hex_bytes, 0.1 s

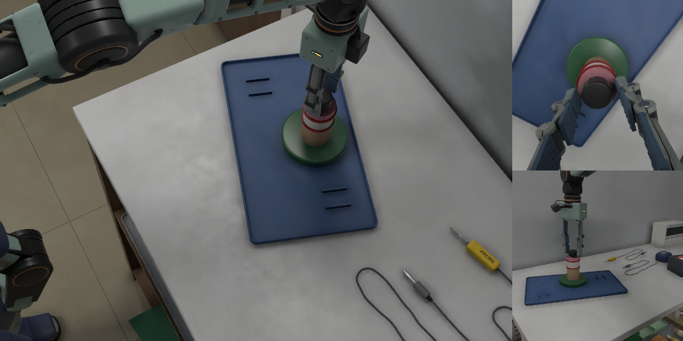R 139 995 701, 0 100 0, 54 0 84, 47. Camera 1143, 3 87 49, 100 -3 0

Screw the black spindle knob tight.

7FB8027F880180079AC56
